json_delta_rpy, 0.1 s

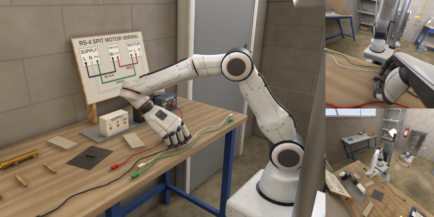R 456 129 859, 0 -43 -90, -100 0 0, 10, tips 24 44 155, 25 89 157, 9 62 106, -14 57 94, -30 55 84. Base. Camera -216 930 1407, 64 -68 -36, -73 -68 -1

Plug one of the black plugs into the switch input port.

{"arm": {"position": {"x": -0.2, "y": -0.1, "z": -4.4}, "grip": 0.01, "thumb": {"thumb_x": 0.0, "thumb_y": 1.0, "thumb_z": 0.0}, "index": {"index_x": 0.0, "index_y": -1.5, "index_z": 0.0}}}
